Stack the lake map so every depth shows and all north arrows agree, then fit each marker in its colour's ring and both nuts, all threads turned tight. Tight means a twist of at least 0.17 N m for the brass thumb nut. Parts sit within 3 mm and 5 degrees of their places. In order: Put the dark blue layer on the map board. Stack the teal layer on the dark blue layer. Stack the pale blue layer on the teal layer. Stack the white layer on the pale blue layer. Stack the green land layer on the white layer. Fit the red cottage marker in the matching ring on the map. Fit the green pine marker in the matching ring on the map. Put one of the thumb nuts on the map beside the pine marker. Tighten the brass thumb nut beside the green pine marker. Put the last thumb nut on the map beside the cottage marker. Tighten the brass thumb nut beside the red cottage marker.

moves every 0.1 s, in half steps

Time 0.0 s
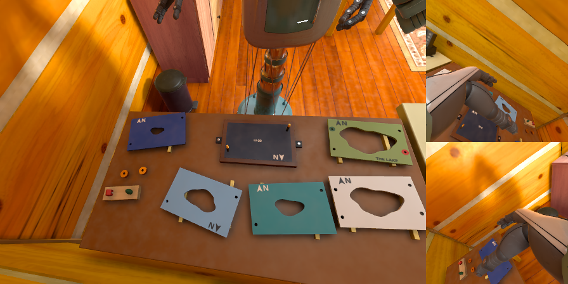C562 R458581400451543424431533564096t515488623i521606624m504606625e458519462 L561570370410529467463487592096t515512623i521394624m504394625e647603405

hold
B503498500
B510492498
B520484497
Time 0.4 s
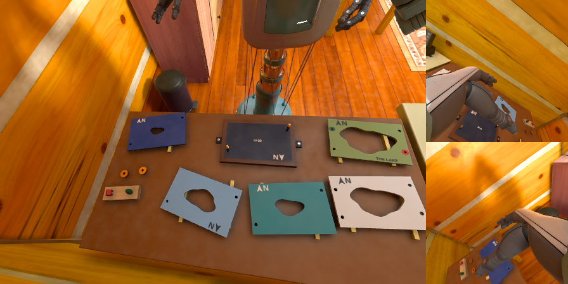C562 R456581398450542424431533564096t515488623i521606624m504606625e457519460 L559570368410529468463487592096t515512623i521394624m504394625e645603403

B530476495
B539470494
B544465493
B548462492
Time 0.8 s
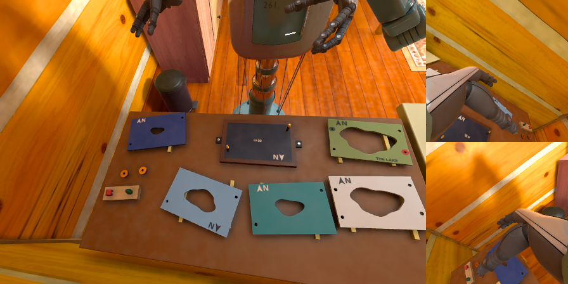C562 R439581383449542425432533565096t515488623i521606624m504606625e443519447 L541570351409529469465487593096t515512623i521394624m504394625e631603387

B549461492
B549462492
B546464493
B541468494
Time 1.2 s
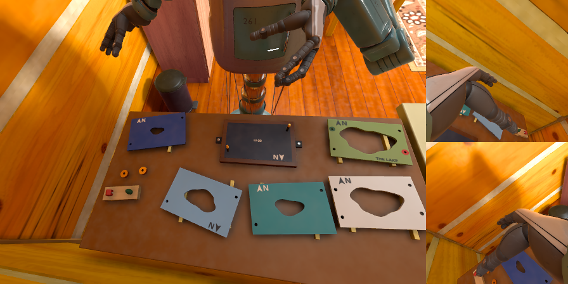C562 R419581366447543427434533567096t515488623i521606624m504606625e425519430 L520570331409529472467487593096t515512623i521394624m504394625e610603365

B534473495
B526480495
B516488497
B506495499
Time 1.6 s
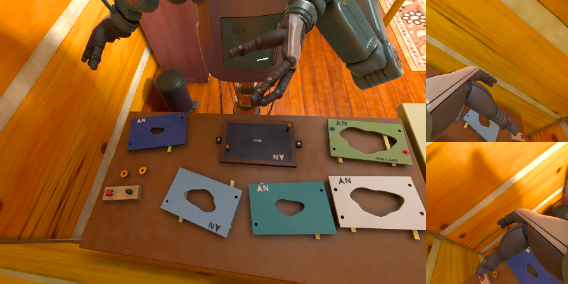C562 R409581358446543427434533568096t515488623i521606624m504606625e414519420 L510570322408529473468487594096t515512623i521394624m504394625e599603352

hold
hold
hold
hold
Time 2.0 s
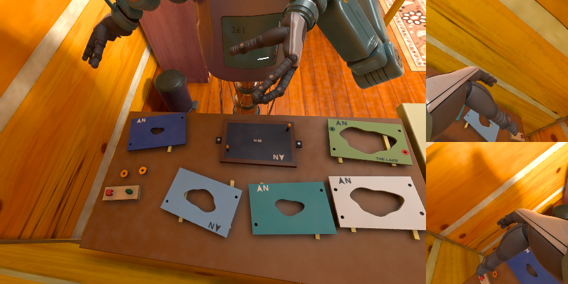C562 R410581359446543427434533568096t515488623i521606624m504606625e414519420 L511570323408529473468487594096t515512623i521394624m504394625e599603353

hold
hold
hold
R500506500e508496500 L500506500e480526505
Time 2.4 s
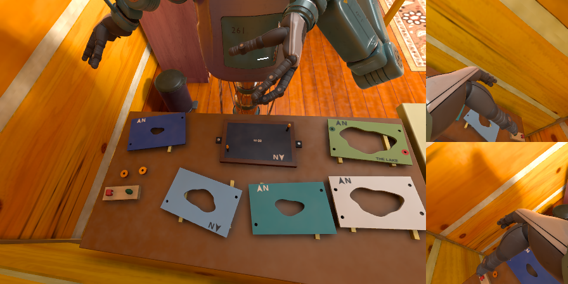C562 R410581359446542427434533568096t515488623i521606624m504606625e414519420 L511570323408529473468487594096t515512623i521394624m504394625e599603353

R499520498e525496500 L499520498e445572515
R501534498e533504500 L499536498e418606522
R501542498e531516502 L501544498e411610526
R501540498e534514505 L500540500e408596528
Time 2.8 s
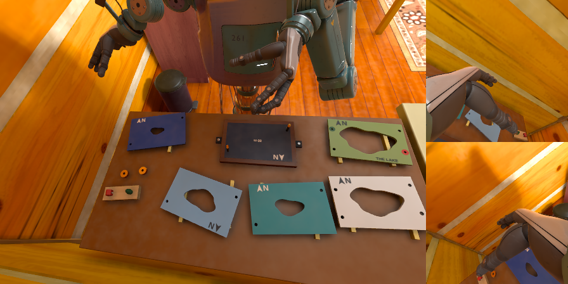C562 R410589358446543427434533568096t515488623i521606624m504606625e419520420 L511578323408529473468486594096t515512623i521394624m504394625e585622357

R498526499e528510505 L499526502e410572530
Le424542532
hold
hold
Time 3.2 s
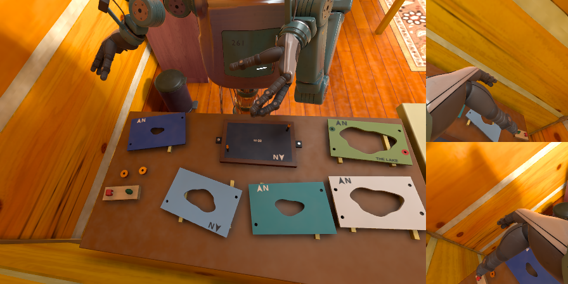C562 R409591358446542427434533568096t515488623i521606624m504606625e423521421 L511580323408529473468487594096t515512623i521394624m504394625e570632362

hold
hold
hold
Ri499500500m500490500
Ri497500500m500466493
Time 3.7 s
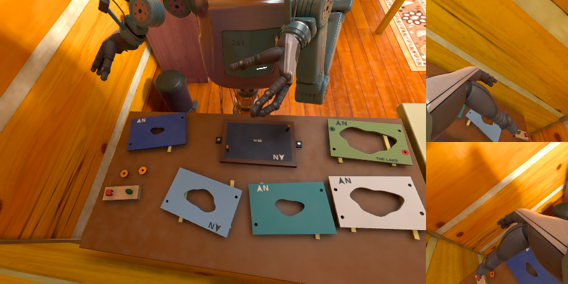C562 R410591358446543427434533568096t515488623i521606624m504606625e423521421 L511580323408529473468487594096t515512623i521394624m504394625e570632362

Ri495500500m501445471
Ri495500500m502452457
Rm502474462
hold
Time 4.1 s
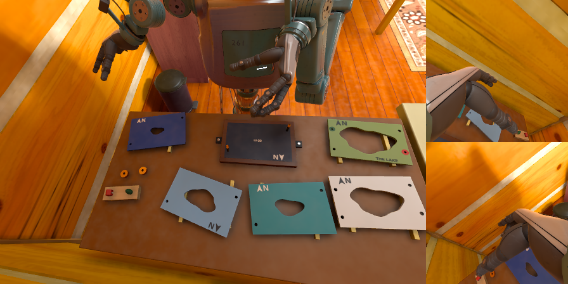C562 R410591358446543427434533568072t515488623i516605624m506545585e423521421 L511580323408529473468487594096t515512623i521394624m504394625e570632362

Rm500497492
Rm500500495
hold
hold
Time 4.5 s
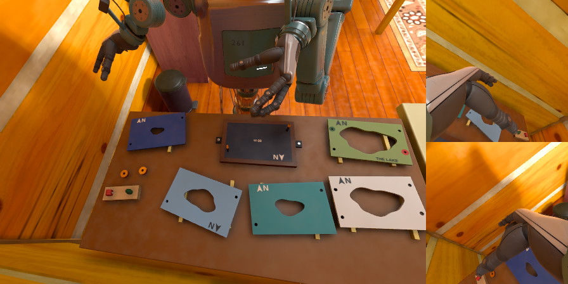C562 R410591358446543427434533568072t515488623i515605624m506544575e423521421 L511580323408529473468487594096t515512623i521394624m504394625e570632362

R501504498499502496500t500502501i500492502m500500499e490506497 L503504497497500497500
R499508496496506491500t500507502i500487502e478516496 L508510492494500492500e528500495
R498514491494510484500t500512501i500485501e462528494 L517520484489502485500e557498488
R497522487491516477500t500512501i500494500e451542491 L525528475485504478500e582494486
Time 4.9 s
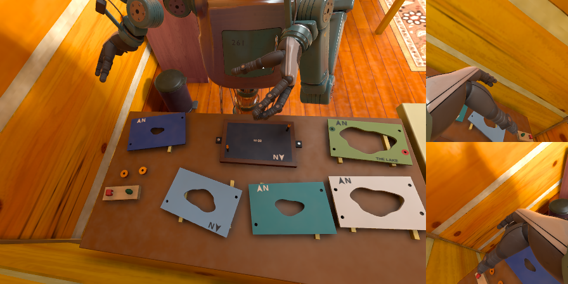C562 R409592357446544428439539569060t515494624i515592626m506544574e418524420 L513582321410533472468493594096t515512623i521394624m504394625e576632361

R496532483486522465500t500510500i500497500e445550490 L537540470479504470500e603494494
R497538481482528458500i500498500e452548494 L547550469474506464500e608500507
R498544483481534454500i500500499 L561558470472510458500
R502548484480538451500t500504501i500488500m500500499 L572562471471512453500
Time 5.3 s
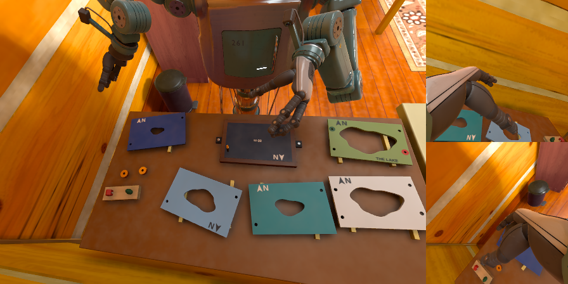C562 R409599354446550432463558573048t515504625i515589626m506544574e408534418 L521591315418547469472514595096t515512623i521394624m504394625e599632362

R505548489478542451500t500500499i500499500m501500500 L577562474471512451500
R508550494478544451500t500501499m500500501 L580562479473514452500
R511550499478544451500i500505500m500500501 L580562486475516452500
R513550499477546453500 L581562490477518453500e610464562
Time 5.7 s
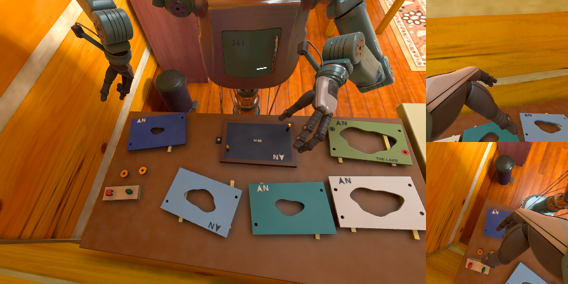C562 R410612352447561441516576563045t515505624i515587625m506544575e401544420 L540607310437569463494543590096t515512623i521394624m504394625e622630373

R513550499477548455500 L582560503479518453500e605452564
R513550499478550457500 L581560513481518454500
R511550499478550459500 L580558525483520454500
R511548497479552461500 L580556533484520457500
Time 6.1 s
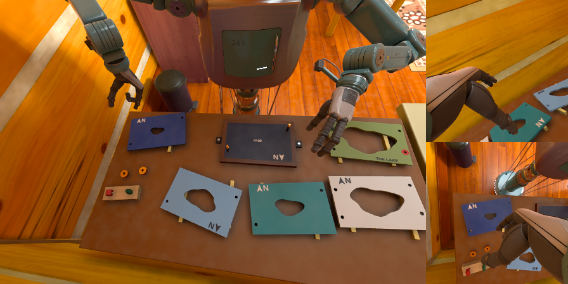C562 R413622352447569450559572536046t515505624i515588626m506544575e394558425 L558620312458581460523553582096t515512623i521394624m504394625e643619387

R511546497479554461500 L579556537488520458500
R509544496478554463500e474616535 L579556537489520456500
R510542492478554465500e482664528 L579556537491520456500
R509540490479556468500e500676523 L579556537493520457500
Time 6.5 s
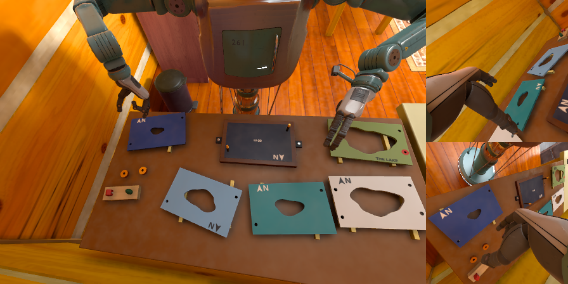C562 R415632351449576459584555497046t515505624i515588626m506544575e389582432 L576633320479587456551548571096t515512623i521394624m504394625e657597402

R507538489479560470500 L577556530495520457500
R507538489480562472500 L571552522496520458500
R506538491480562474500 L560546516497516464500
R506538491480562474500 L547536510499514471500
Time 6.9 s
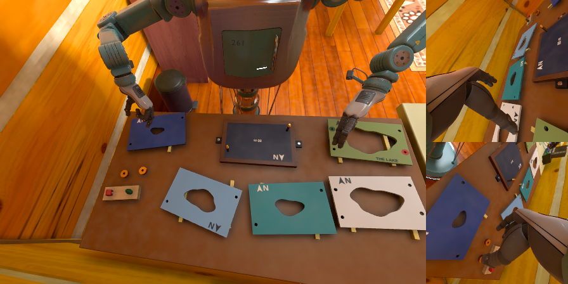C562 R416639350450581469583536458046t515505624i515588626m506544575e393607436 L590642324497589455571534562096t515512623i521394624m504394625e658579405

R506538491479562476500 L532524504501508480500
R507538489481562478500 L518514501501504488500
R507544489482564481500e544578507 L508508500500502494500
R507550489481564485500e555584504
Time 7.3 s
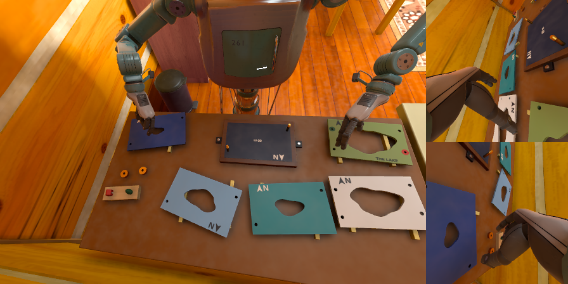C562 R418649348452586481554512417046t515505624i515588626m506544575e400623439 L596647325506589454578524557096t515512623i521394624m504394625e658576405

R507558489483558487500 L500500500
R504562491486552490500
R502558494489542493500
R503548495491532496500
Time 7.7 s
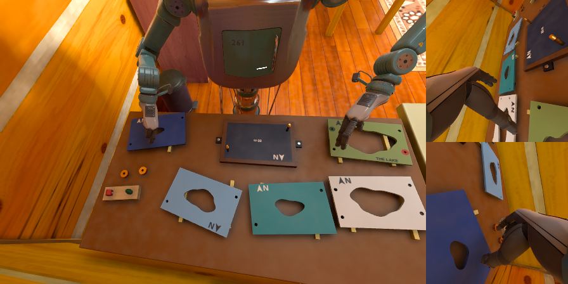C562 R419662346454588490519499402046t515505624i515588626m506544575e413638440 L596647325506589454578524557096t515512623i521394624m504394625e658576405

R503534497494522498500
R502520499496514499500
hold
hold
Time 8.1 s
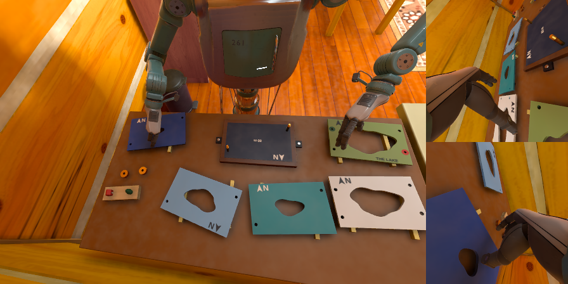C562 R420667346454589493508496400046t515505624i515588626m506544575e419643440 L596647325506589454578524557096t515512623i521394624m504394625e658576405

R498500499
R498500499500500500500
hold
R500500500
R500506500
R500516500
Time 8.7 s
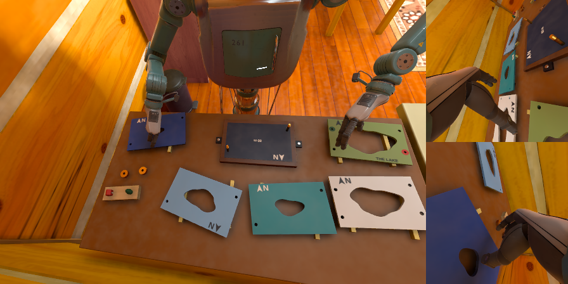C562 R419668346454589493508496400046t515505624i515588626m506544575e419643440 L596647325506589454578524557096t515512623i521394624m504394625e658576405

R500528500
R501536498
R501536498
R498528499
